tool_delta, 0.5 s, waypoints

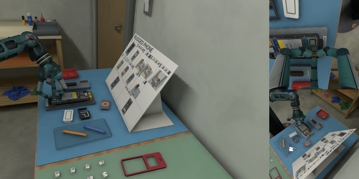R -309 472 712, 3 100 1, -98 3 18, 13, tips 0 -15 136, 13 8 136, -13 7 136. Base. Camera 498, 5 49 87, 100 -9 0

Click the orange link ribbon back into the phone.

R500500485499500500503t500498500i501500501m498501500 B500500500
